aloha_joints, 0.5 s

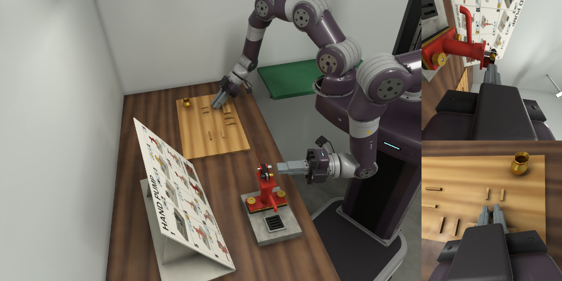R joints 88 46 33 84 -90 -43 23, 228 -618 30, 69 -18 -70, -26 -97 0, 13. L joints -41 33 59 99 2 -101 91, 406 -101 154, 78 -63 1, 0 1 100, 0. Torso joints 690. Base. Camera 909 292 815, -43 -62 -66, -77 63 -8
[-0.710, 0.577, 1.033, 1.722, 0.033, -1.768, 1.582, 0.00, 1.537, 0.808, 0.584, 1.466, -1.562, -0.757, 0.398, 0.14, 0.690, 0.000, 0.000, 0.000]

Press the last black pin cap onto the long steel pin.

[-0.710, 0.577, 1.034, 1.722, 0.032, -1.768, 1.582, 0.00, 1.531, 0.747, 0.564, 1.520, -1.600, -0.754, 0.451, 0.00, 0.690, 0.000, 0.000, 0.000]
